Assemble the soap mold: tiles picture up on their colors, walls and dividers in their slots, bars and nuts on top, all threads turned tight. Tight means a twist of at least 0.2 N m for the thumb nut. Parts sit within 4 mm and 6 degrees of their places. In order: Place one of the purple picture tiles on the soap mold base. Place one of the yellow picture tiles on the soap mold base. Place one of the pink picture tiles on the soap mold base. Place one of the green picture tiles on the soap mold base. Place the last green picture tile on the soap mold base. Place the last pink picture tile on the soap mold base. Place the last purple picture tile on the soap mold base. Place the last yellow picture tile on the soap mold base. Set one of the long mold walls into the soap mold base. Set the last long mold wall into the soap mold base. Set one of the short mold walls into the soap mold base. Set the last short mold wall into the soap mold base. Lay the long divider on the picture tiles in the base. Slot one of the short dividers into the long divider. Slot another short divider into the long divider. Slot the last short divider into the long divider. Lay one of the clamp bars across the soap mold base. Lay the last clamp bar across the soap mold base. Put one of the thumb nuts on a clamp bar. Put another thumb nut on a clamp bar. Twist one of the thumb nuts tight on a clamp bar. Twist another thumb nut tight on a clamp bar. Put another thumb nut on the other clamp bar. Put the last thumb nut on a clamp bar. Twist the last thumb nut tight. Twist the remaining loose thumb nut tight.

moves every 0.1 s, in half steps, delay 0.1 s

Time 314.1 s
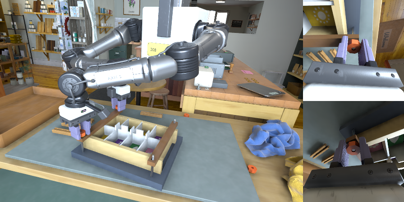C523 R469589430500600500577500437026e406548481 L447589376500600500444500417026e526526390

L500500500500546500500
L500500500500558500500
R500500500500500500500 L500500500500482500500
hold
hold
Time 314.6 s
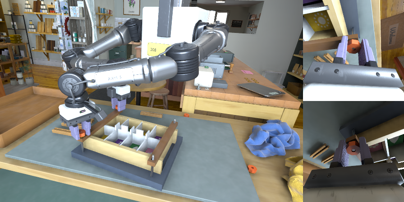C523 R469589430500600500578500437026e406548481 L447589376500600500437500422027e526527390

hold
hold
R500500500500500500510 L500500500500494500510
hold
hold
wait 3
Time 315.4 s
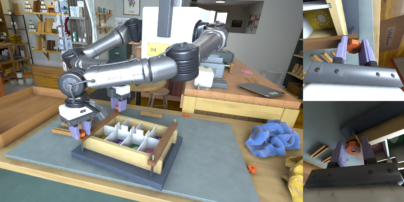C523 R469589430500600500578500437036e406548481 L447589376500600500439500421036e526527390

hold
hold
R500482500 L500482500
R499464501 L501462501500498500500
R486452506 L513440498500490500503e520460481
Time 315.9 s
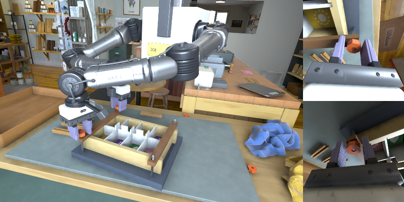C523 R469586430500600500578500437036e405546481 L447586376500600500440500420037e527525389

R472450515 L531430499500478500500
R450458530 L559448498500456500500
R430466544 L586476498501438499500
R412468554 L606500497503426500500
R403466558 L615514497501418501500e615500464
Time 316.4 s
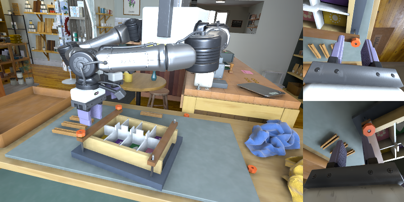C523 R456575438500600500578500437036e394538495 L462574375500600500474500403040e547518379

R402466559 L619520498501416499500
R403466560 L619520498501416499500
R402464559 L620522497501416499500
R402464559 L622520495501416499500
R402464559e486452610 L620520497501416499500e615504505
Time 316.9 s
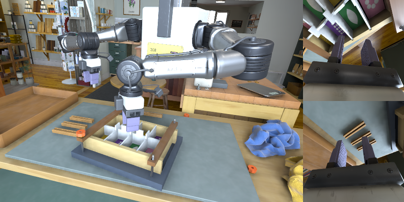C523 R429565454500600500578500437036e384527525 L495578375499600500551500414040e579520375

R402464559e494452606 L619520495501416499500e615504514
R409468554 L617520497501416499500e611502521
R421472547 L619520498501416499500
R445480533 L619518495500418500500
R465488520 L619518495500418500500
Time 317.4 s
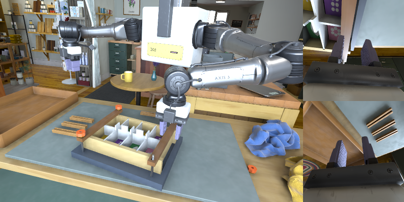C523 R405556469500600500577500437036e384518548 L527584374500600500597500477040e610521382

R483494509 L617518497501416499500
L617518497501416499500
L616518496500418500500
L617518497500418500500
L617518497500418500500
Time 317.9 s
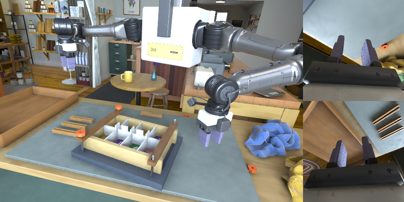C523 R401555471500600500578500437036e384517550 L560589373500600500585500553040e637518398

L617520497501418499500
L615526497501418499500
L607534496500422500500
L588552497500436500500
L564566499500454500500
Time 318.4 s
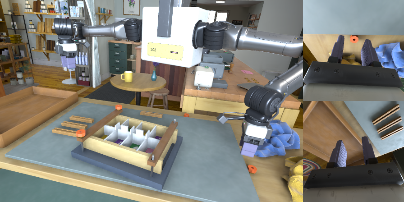C523 R402555471500600500578500437036e384517550 L591596372500600501525500597040e651513413

L533556500500474500500
L511538500499490499500
L501520499
L500506500500500500500
hold
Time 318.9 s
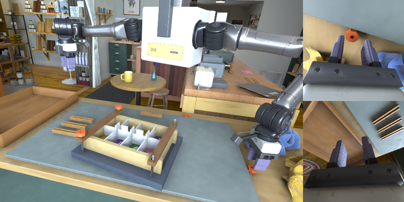C523 R401555471500600500578500437036e384517550 L597608372500600500507500600040e650514412

hold
L500504497500502500500
L501510496
L503512494500502500500
L501514496
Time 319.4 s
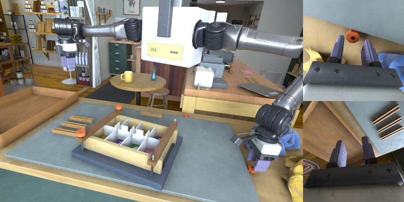C523 R401555471500600500578500437036e384517550 L598609371500600500508500600040e650515411

L500520497
L500524500500502500479
L500516500
L500508500
hold
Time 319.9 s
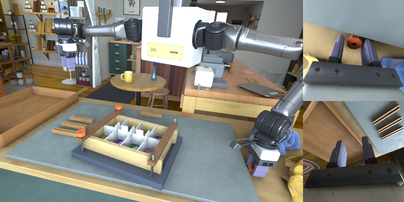C523 R401555471500600500578500437036e384517550 L598614371500600500510500600040e648517410

hold
L500500500500498500488
hold
hold
hold
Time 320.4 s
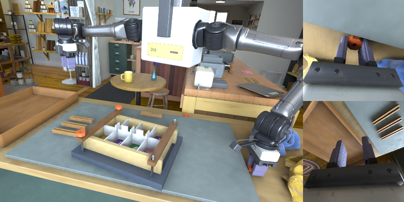C523 R401555471500600500578500437036e384517550 L598614371500600500509500600027e648517410

L499482499
L493464499500502500500
L473456494500504500500
L449458488500506500500
L417460481500510500500
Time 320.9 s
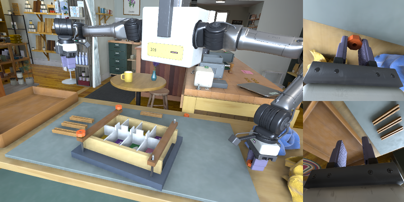C523 R402555471500600500578500437036e384517550 L592605369500600500511500599027e648516409

L396462474500512500500e448516444
L383464473500514500500e435512435
L381462472500514500500e427516435
L382462475500514500500e423518439
L382462475500514500500e416512441
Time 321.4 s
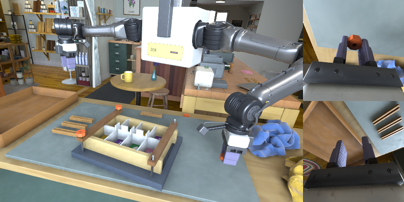C523 R402555471500600500578500437036e384517550 L561595362500600500524500597027e631520393

L380462473500516500500e409506443
L379462472499516501500e406504448
L381462472499514501500e399498453
R500500500 L383462473500514500500e398496460
L386462473500514500500
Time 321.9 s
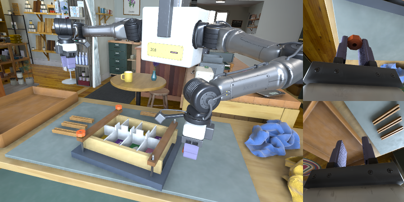C523 R402555471500600500578500437036e384517550 L528584355500600500538500593027e604520379

L394468476499512501500
L420482483499510501500
L447496489500506500500
L476512494
L491522498
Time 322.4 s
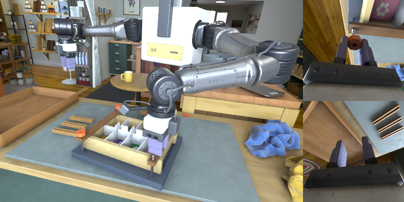C523 R401555470500600500578500437036e384517550 L509581350500600501544499590027e585521375

L500518500
hold
hold
hold
L503500500
L504502501
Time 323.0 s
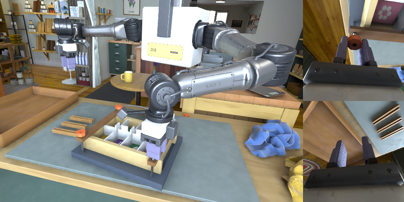C523 R401555471500600500578500437036e384517550 L509583350500600500544500590027e585522376

L504502501
L503502500
L501504499
L500508500
L499508501
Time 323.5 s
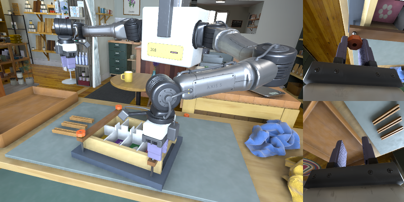C523 R402555471500600500578500437036e384517550 L509584350500600500544500590027e586523376

L500508500
L499508499
L500510500
L500510500
L501508499
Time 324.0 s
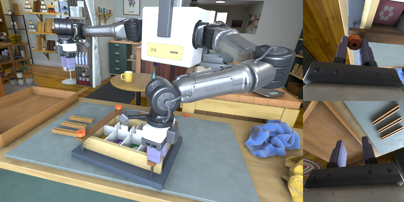C523 R401555471500600500578500437036e384517550 L509587350500600500544500590027e585524376

L500506500
hold
hold
L500502500499500499510
hold
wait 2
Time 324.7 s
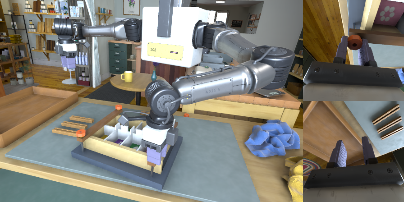C523 R402555470500600500578500437036e384517550 L509587350500600500544500590031e585524376

hold
hold
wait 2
L500482500
L500462500e506476497
L500444508e511466497
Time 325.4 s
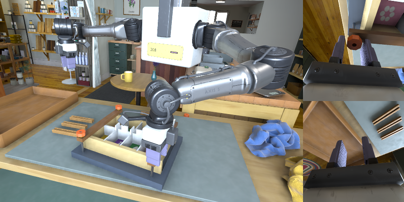C523 R401555471500600500578500437036e384517550 L509585351500600500544500590037e585522376

L501434523
L500428541
L499426557
L501424564
L501428561
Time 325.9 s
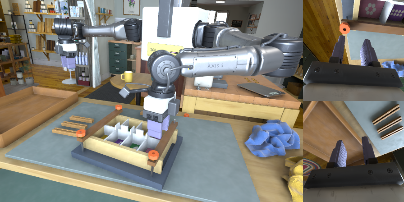C523 R401555471500600500578500437036e384517550 L509566361500600499544500590037e590514375

L499446545
L500468527
L499484513501500501500
hold
hold
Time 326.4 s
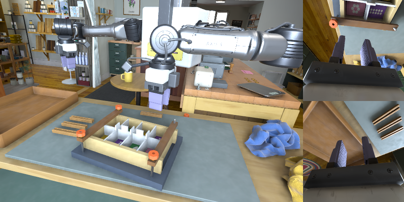C523 R402555471500600500578500437036e384517550 L509555369500600500544500590037e591510375

hold
hold
hold
B499500506
B497499518
L503500500 B495498531
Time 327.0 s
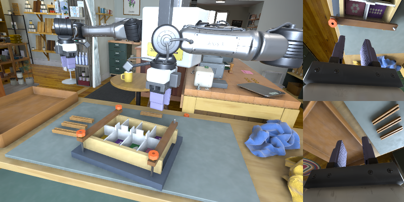C523 R403555468500600500579500439036e384517547 L513555369500600500542500591037e594510377

B493498542
B491497552
B489497561
B488498567
B487498572
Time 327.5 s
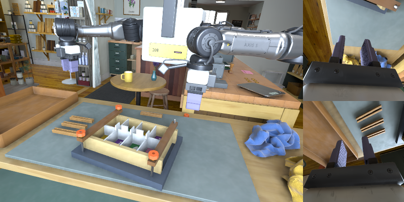C523 R415555448500600500590500456036e380517521 L543555374500600500523500597037e621510399

B486498575
B486499576
B487500574
B487501570
B488502563
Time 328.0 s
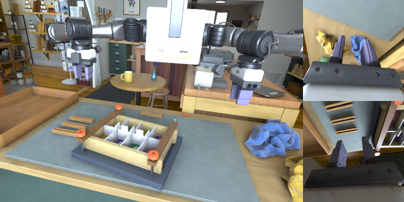C523 R440555425500600500599500483036e385517485 L583555390500600500495500600037e651510436

B490502556
B492501547
B494501536
B496502524
B498501511
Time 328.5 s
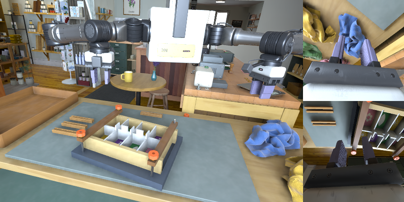C523 R457555415500600500600500500036e394517466 L605555404500600500478500598037e665510460

hold
hold
hold
hold
hold
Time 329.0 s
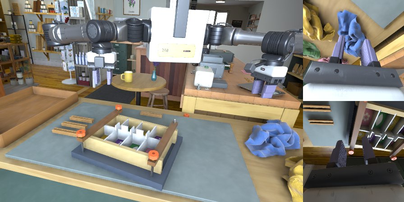C523 R458555415500600500600500500036e394517466 L605555404500600500478500598037e665510460

L497502503500510500503
L495504506500522500500
L492508512500542500500
L488512516500562500500
L482516522500574500500
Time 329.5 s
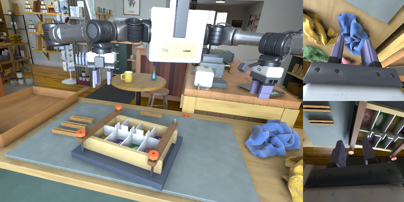C523 R458555415500600500600500500036e394517465 L603557407500600500509500600040e665512461

L477520528500580500500
L473524535500582500500e501504501
L470528541500582500500
L469528542500582500500
L466532542500582500500
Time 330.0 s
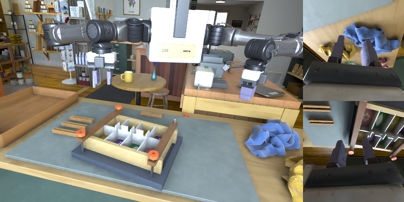C523 R458555415500600500600500500036e394517465 L596564416500600500576500565040e665514461

L466530542500582500500
L468530544500582500500e493510493
L468530544500582500500e491508492
L468530544500582500500e488508489
L466530542500582500500
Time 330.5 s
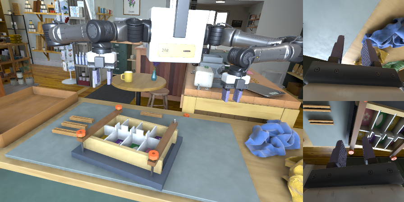C523 R458555415500600500600500500036e394517465 L587573428500600499600500491040e662518459

L466530542500582500500
L468530544501582499500
L468530544501582499500
L468530541501582501500
L466530542501582501500e475512480
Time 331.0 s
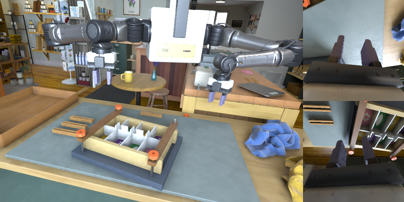C523 R458555415500600500600500500036e394517465 L578581440500600500564500423040e657522454

L468530544500582500500e472508477
L468530544500582500500e471508476
L466530542500582500500
L466530542500582500500
L469530542500582500500
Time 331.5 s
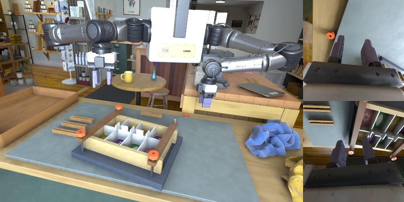C523 R458555415500600500600500500036e394517465 L569589452500600500490500400040e648525447

L469530542500582500500
L468530544500582500500
L466530542500582500500e446506470
L469528539500582500500e446500470
L473524535500582500500
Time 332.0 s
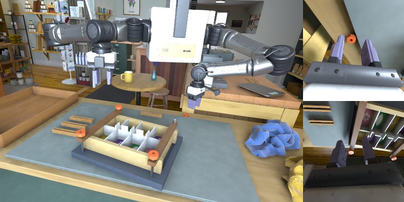C523 R458555415500600500600500500036e394517465 L560598464500600500422500437040e634528440

L478520529500580500500
L481518523501576501500
L487518518501562501500
L492520512500546500500
L496526507500526500500
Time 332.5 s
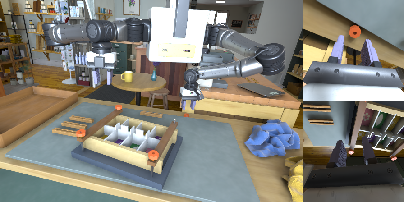C523 R458555415500600500600500500036e394517465 L555603470500600500400500496040e623527435

L497528503500512500500
L499518501
L500504500
hold
hold
L501514499500498500500
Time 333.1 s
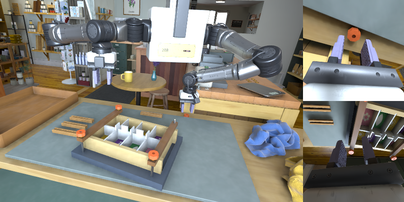C523 R458555415500600500600500500036e394517465 L555607470500600500400500501040e622529435

L501526499
L501528501
L501524501500500500479
L501516499
L500508500
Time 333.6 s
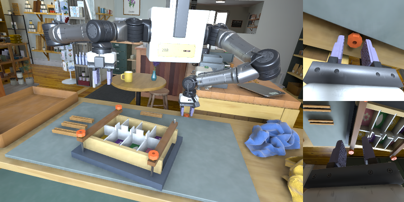C523 R458555415500600500600500500036e394517466 L555613470500600500400500500040e622533436

hold
hold
hold
hold
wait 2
R504502496500490500503 L501484499500498500500
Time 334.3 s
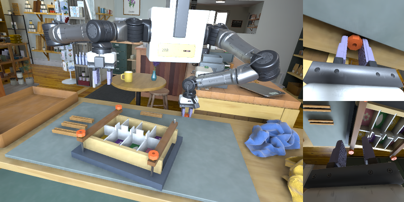C523 R458555415500600500600500500036e394517466 L555614470500600500400500500027e622534436

R508504488500476500500 L500466497500494500500
R516506480500456500500 L498464493500480500500
R523510472500436500500 L495470490500464500500
R531514461500424500500 L494478483500442500500
R538516450500418500500 L492484476500426500500
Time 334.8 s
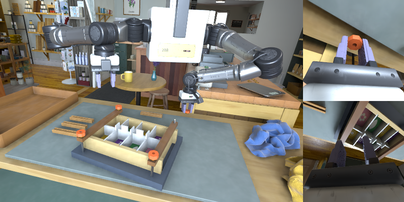C523 R463557408500600500589500546039e399520458 L554606468500600500404500472027e625532437

R543516445500416500500 L489486471500418500500
R546518442500414500500 L486484465500414500500
R544520440499414499500 L484480458500414500500
R546520439499414499500e548508449 L483478451500414500500e504508504
R546520442500416500500e550504449 L481478450500414500500e500508503
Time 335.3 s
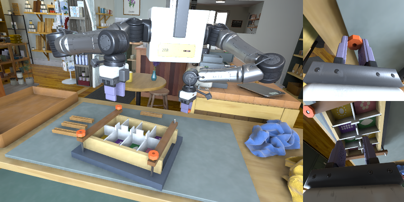C523 R475563392500600501528499596039e412525443 L551601457500600500454500411027e628537440

R546518442499416501500 L481476450500414500500e499508501
R546520442497416500500 L483476451500414500500
R547518440499414499500 L483476451500414500500
R546518439500414500500 L481476450500414500500
R544520440500416500500 L481476450500416500500
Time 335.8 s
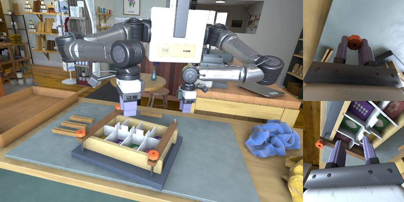C523 R488568376500600501450499587039e428526430 L546594443500600500534500406027e627540440

R546520442499414499500 L481476450500414500500
R546520442499414499500 L481476450497414500500
R546518442500416500500 L481476450499414499500e480500492
R545518443500416500500 L481476450500414500500
R539516449497416500500 L481476450499414501500
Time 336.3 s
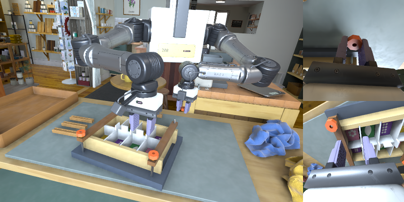C523 R501573359500600501403500524039e447526421 L540587429500600500592500461027e621541438

R531514458497420500500 L481476453499414501500
R523518469500432500500 L480476451500414500500
R518520478500450500500 L481476450500414500500e470498491
R508524488499472499500 L483476451500414500500e473496491
R503528497499488499500 L484478452500414500500e471498493
